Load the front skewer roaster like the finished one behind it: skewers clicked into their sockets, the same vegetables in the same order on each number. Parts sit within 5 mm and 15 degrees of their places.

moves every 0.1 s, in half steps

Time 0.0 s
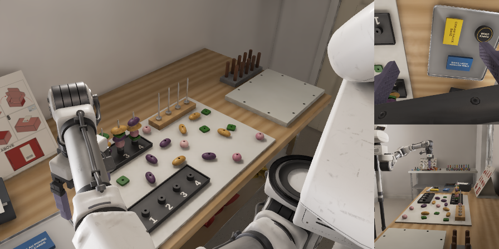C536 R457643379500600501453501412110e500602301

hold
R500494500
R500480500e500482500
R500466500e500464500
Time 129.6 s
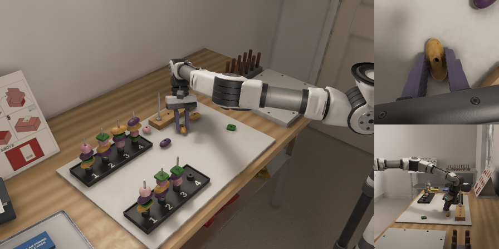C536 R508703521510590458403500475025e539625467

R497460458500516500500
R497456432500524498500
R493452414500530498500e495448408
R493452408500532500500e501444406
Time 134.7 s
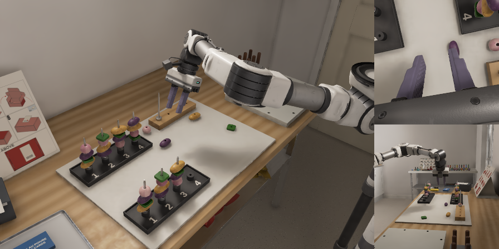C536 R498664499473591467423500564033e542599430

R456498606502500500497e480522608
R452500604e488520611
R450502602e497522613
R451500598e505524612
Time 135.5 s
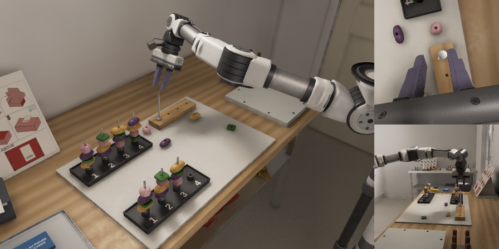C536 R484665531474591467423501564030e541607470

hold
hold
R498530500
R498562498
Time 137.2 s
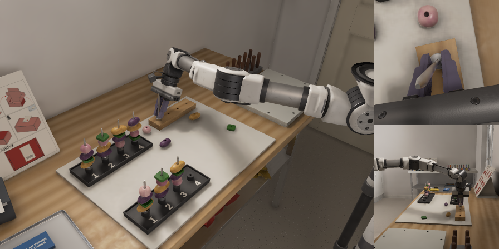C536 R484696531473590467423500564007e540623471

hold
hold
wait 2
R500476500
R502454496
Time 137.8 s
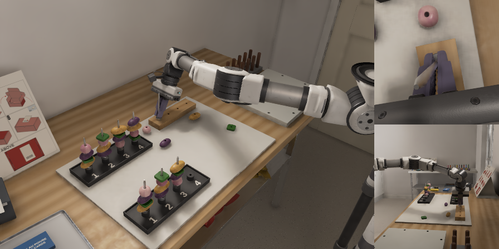C536 R484694531473590467423500564005e540622471

R510454475
R522470450e489466437
R530484423e487466413
R537490407e492468396
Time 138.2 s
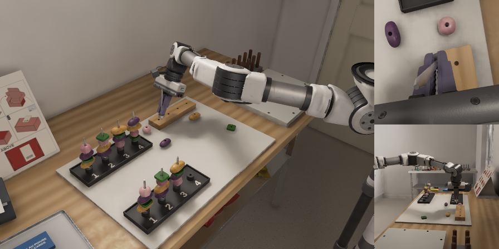C536 R488687522472590468424499564005e538615459

R538494399500500498500e498474392
R540496399e504478395
R540498399e510482399
R540500399e518478398
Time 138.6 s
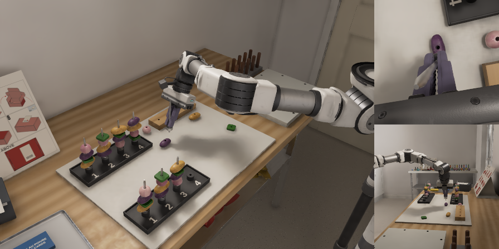C536 R496685501472591468424499565005e539610436

R540500397
R538500397
R538500399
R539502401e541480413
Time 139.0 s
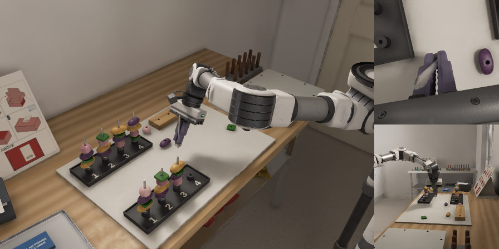C536 R504685479472591468424499565005e545606414

R535502411
R529502428
R519504454
R508508479
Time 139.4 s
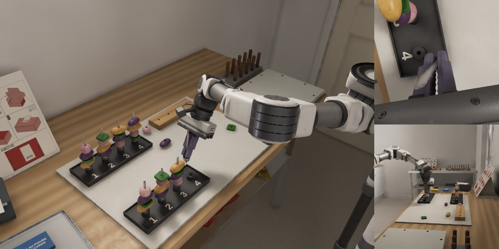C536 R510686464472591468424499565005e553604401

hold
hold
hold
hold
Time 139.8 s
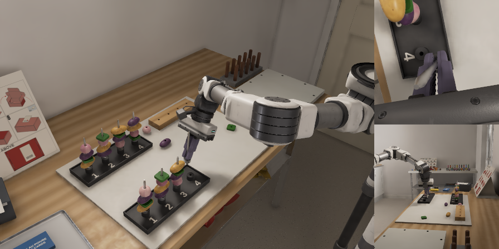C536 R511687463472591468424499565005e553604400

R507502481
R513504463
R515510459
R512516469498500500500
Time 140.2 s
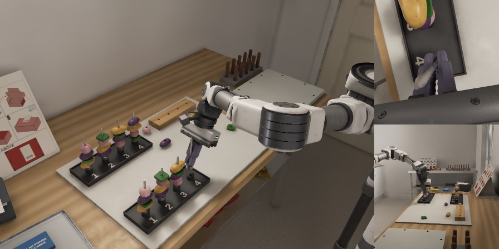C536 R513688457472591468424499565005e557604395

R507520483
R504520496
R500520500
R500522502e494508502
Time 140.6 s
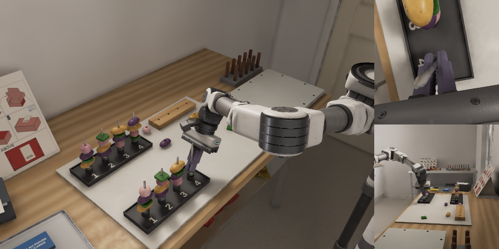C536 R514693456472590468424500565005e557606394

R500524500e494508504
R500526500e494514502
R500532500e494518502
R500540500e494522500
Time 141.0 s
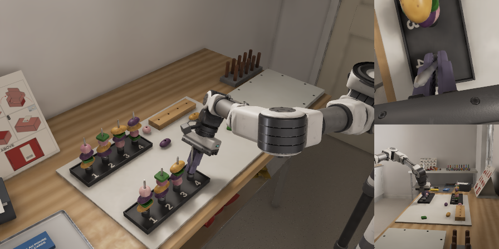C536 R514695456471590467424499565006e556607395

R500542500e496520498
hold
hold
R500522500
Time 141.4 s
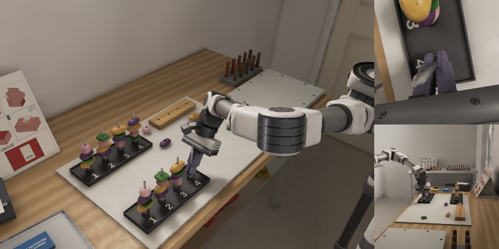C536 R514695456471590466424499565005e555607396

R500508500
R500502500
R500496500
hold
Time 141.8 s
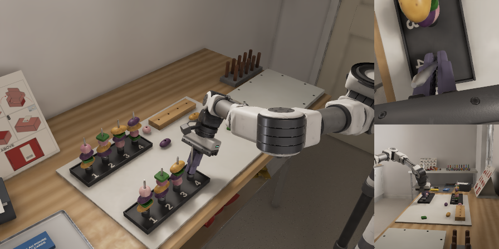C536 R514695456471590467424499565005e556607395

hold
R500496500502500498525
hold
hold
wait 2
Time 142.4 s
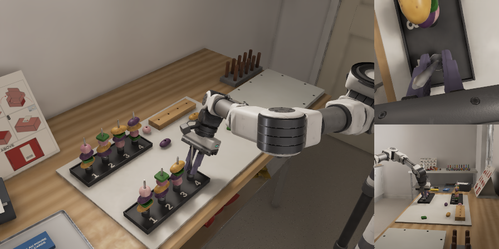C536 R514694456472590467424500565023e556607395

hold
hold
hold
R502498502500500500516
R507488508
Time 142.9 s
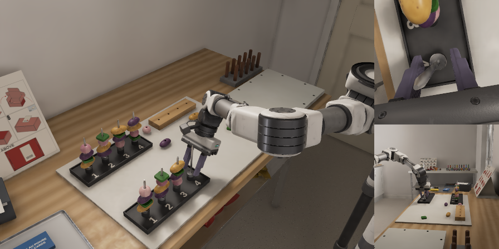C536 R514694456472590467424500565044e556607395

R515478517500498500500
R529478538500492500500
R544488557500488500500e471498544
R552496576500486500500e459506565
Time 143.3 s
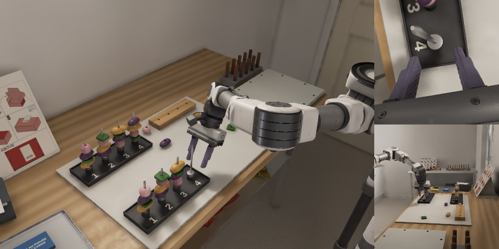C536 R520690463474590466421499561046e553606400

R553496586500484500500e454514578
R551498592500482500500e454516584
R549500595500482500500e457520594
R549502595500484500500e463520593
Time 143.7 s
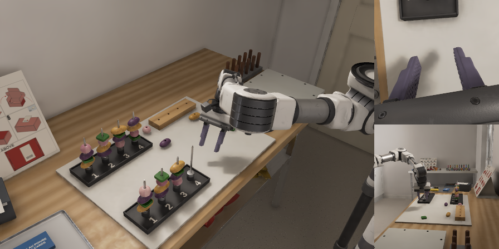C536 R531690482478590463414499550046e543609418

R549502595502484500500e469524595
R547504595502482500500e475524598
R547504595500482498500e484502608
R547504595500484498500e495484613
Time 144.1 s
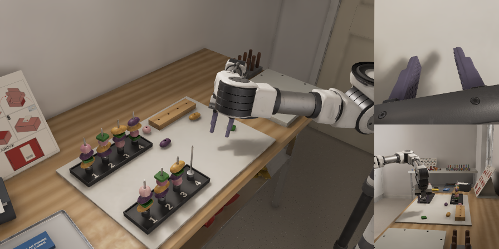C536 R541690503484591461408500539046e538612440

R547504595500484500500e500494608
R547504593502488500500
R547506589502492500500
R538504571
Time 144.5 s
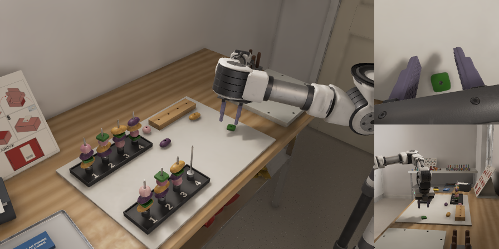C536 R551691522487591460405500530046e538614461

R528504552
R514502527
hold
R500500500500500500500
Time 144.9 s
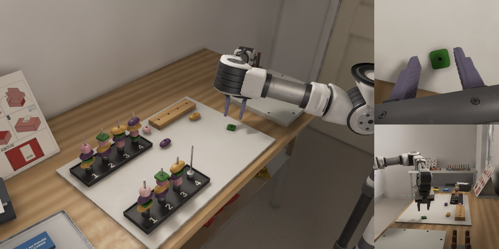C536 R555692529487591460405500530046e540616469

hold
R500506500500500500497e500498502
R498530500e501510508
R498556500e498528506
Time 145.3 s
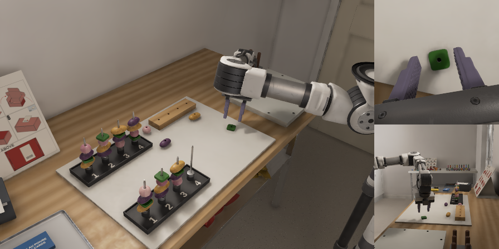C536 R555696529487591460405500530046e540616469

R500558500e501528510
R500542500e500520506
R500522500500500500497
hold
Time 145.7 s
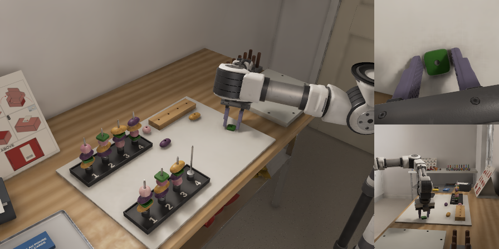C536 R555704529488591459404500530040e540621471

R500502500500500500497
hold
R500500500500500500497
hold
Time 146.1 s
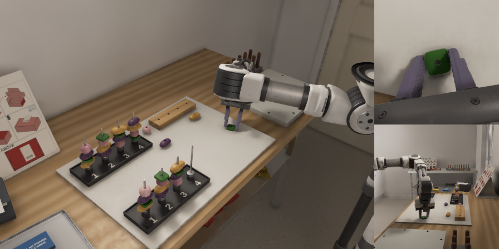C536 R555704529488591459404500530034e540621471

R500496498500500500497
R495482490
R488466479500500500497
R475454456500504500497
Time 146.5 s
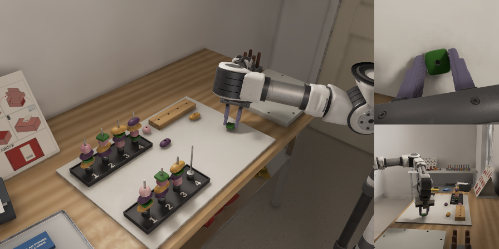C536 R553699526487591460405500530033e539619468

R461450435500510500500e490456421
R454448419500514500497e495448410
R452448417500514500500
R452450417500514500500
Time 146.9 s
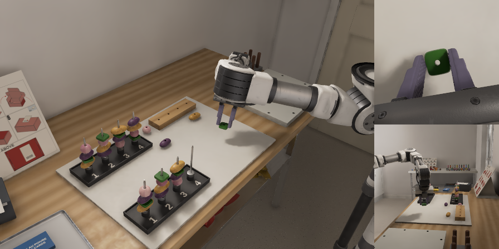C536 R543688510483591462408499539032e538609449

R451452415500514500500
R451454415498514500500e521454404
R451454415498514500500e527456408
R451454415498514500500e533462405
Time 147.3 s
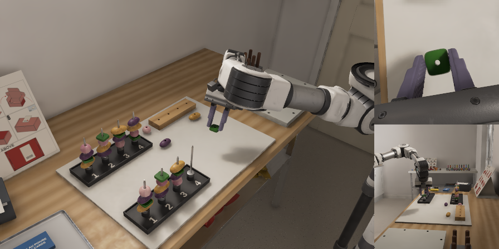C536 R533678491479591464413499549032e542601428

R449456414500514500500e539468407
R449460414500514500500e543472410
R449460414500514500500e548476414
R449462412498514500500e552478418
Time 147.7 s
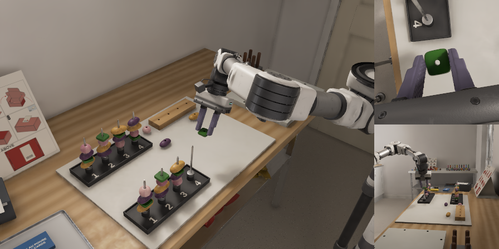C536 R522669473475591466418499558032e552594408

R451466411498514500500e550502416
R456474421500512500500e541524427
R465482432500510500500e536522441
R477494458e523508466
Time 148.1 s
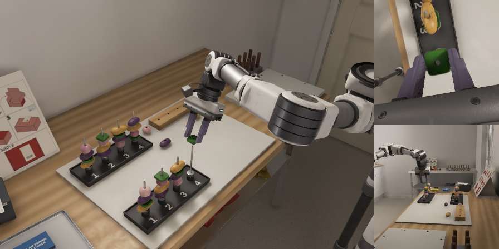C536 R513664457472591468423499564032e561597393

R490502481
hold
hold
R500502500
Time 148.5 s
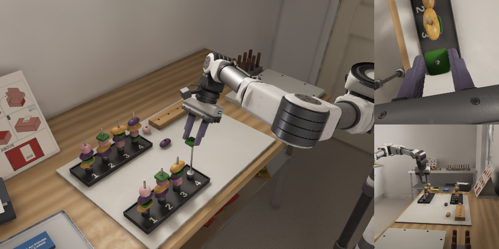C536 R513664455472591468423499564032e562597391

hold
hold
hold
R504504500
R506510500
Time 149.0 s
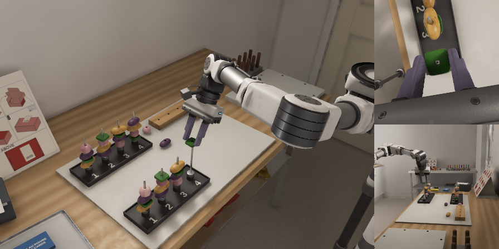C536 R513665455472591468423499564032e562597391

R504516500
R502524500
R500552500
R500580500
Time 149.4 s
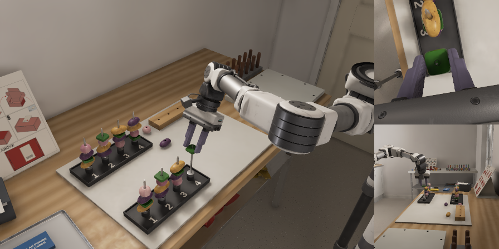C536 R514674455472591468423499564032e561601391

R500598500e480548506
R500600500e481546510
R500578500
R500550500
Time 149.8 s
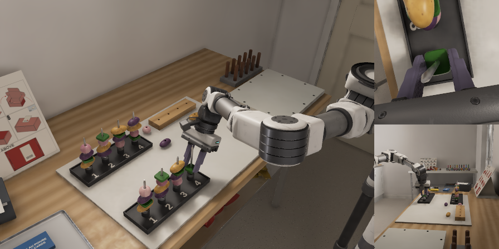C536 R514692455472590468423500564032e557610392

R500524500
hold
hold
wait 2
R500500500500500500514
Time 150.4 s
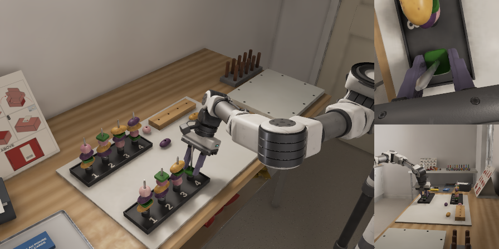C536 R514694455472591468423499564032e557612392

hold
hold
hold
R502498502
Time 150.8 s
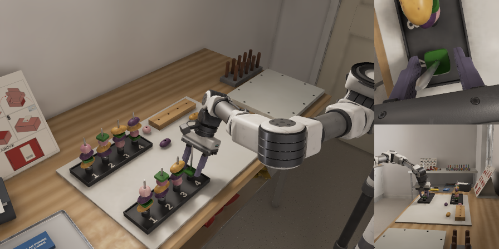C536 R514694455472591468423499564046e557612393

R509484509
R514472523
R512472551
R504480578
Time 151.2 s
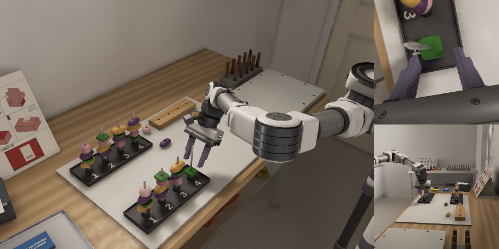C536 R516689463472591468424499564046e555611396

R477492592e448504584
R451498596
R437502593
R431504590
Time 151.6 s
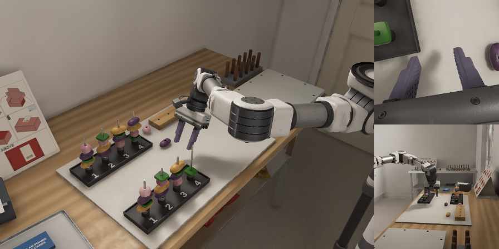C536 R506689483473591467423500564046e544613414

R426504588e469516591
R424504586e473512598
R422504584e479516598
R422502584e486520599
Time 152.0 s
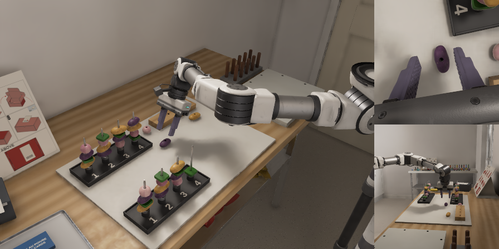C536 R492690499473591467423501564046e538617435

R422502584e492520605
R426500582e498522608
R439500565e505516590
R453500546
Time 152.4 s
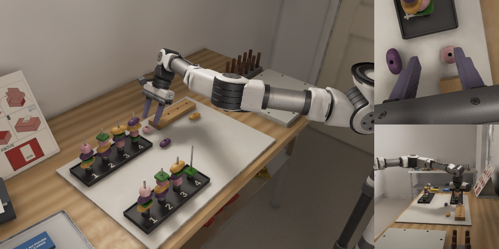C536 R476690516474591467423501564046e537621457

R474500524
hold
hold
R498500498
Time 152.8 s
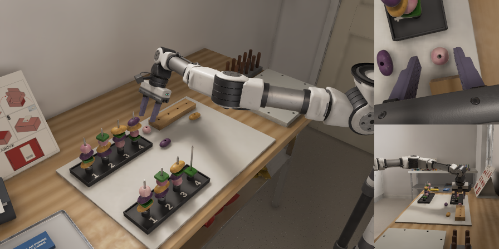C536 R474690518473591467423501564046e538622462

hold
R498504500
R500522498
R500542498500500500497
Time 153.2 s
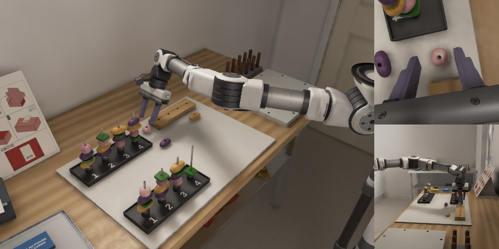C536 R474693518473590467423501564046e538623462

R498554498
R500552500
R500540502
R500526500500500500497
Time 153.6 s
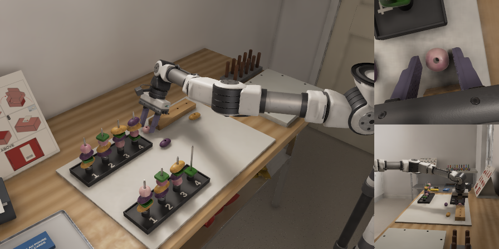C536 R474703518473590467423501564040e538629463

R500512500
R500504500500500500497
hold
R500500500500500500497
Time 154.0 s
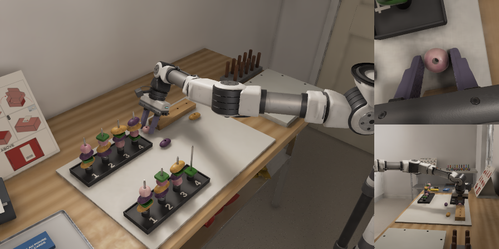C536 R474704518473590467423501564037e538630464

hold
R500500500500500500497
hold
R502496498500500500497
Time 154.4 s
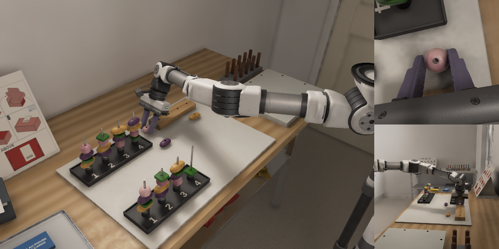C536 R474704518473590467423501564032e538630464

R507478489e497476482
R512456477500500500497
R527444454
R541444433500500500497
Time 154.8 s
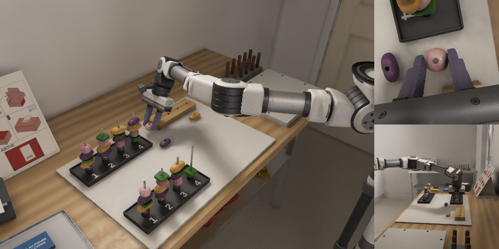C536 R478695511473590467423500564030e537624456

R548442422
R550444418e508452397
R552448418e515450405
R552450418
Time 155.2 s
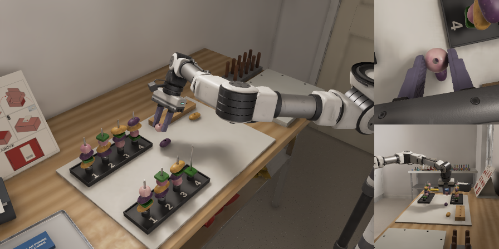C536 R489683494472590468424499565030e539614434

R552450418
R554452416
R554454416e539462411
R554456416e546462414
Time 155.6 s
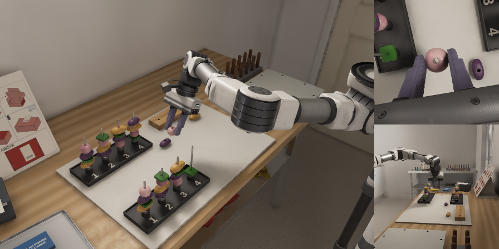C536 R500673477472590468424499565030e545606414

R554456416e552464416
R556460416e556470418
R550466424e556474425
R541476437e550482440
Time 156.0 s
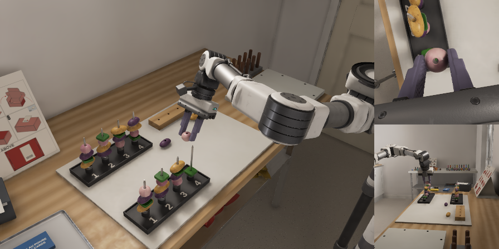C536 R511665460472590468424499565030e557600396

R525488460e531492464
R511498481e515498483
Re504500496
R500502500
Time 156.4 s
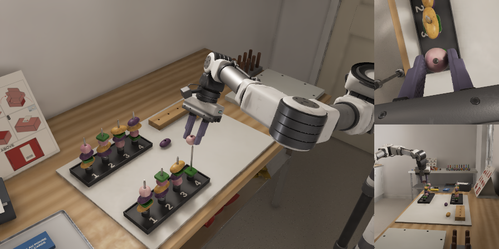C536 R513664456472591468424499564030e562599391

hold
hold
R504504500
R508510499
R506516500
